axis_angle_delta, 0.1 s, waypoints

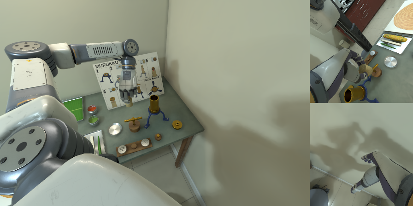R 290 -200 516, 0 0 -100, 87 -50 0, 96, tips 15 -12 123, 21 106 124, 4 106 125, -13 107 122, -28 104 102. L 381 436 232, 0 0 -100, 80 60 0, 28, tips 16 -24 124, 23 -66 126, 7 -66 125, -10 -42 59, -22 -41 54. Base. Head 39 47. Camera 112 50 684, 53 42 -74, 62 -78 0

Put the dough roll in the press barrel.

right position: 0.0 -0.1 0.0; thumb: 0.0 0.0 0.0
left position: 4.2 -2.6 1.9; rotation: 0.00 0.01 1.00 4.5; gripper: 1.4; thumb: 0.0 -0.5 -0.1; index: 0.0 0.2 0.0; middle: 0.0 0.2 -0.1; ring: 0.0 0.0 0.0; little: 0.0 0.0 0.0
base: 0.0 0.0 0.0
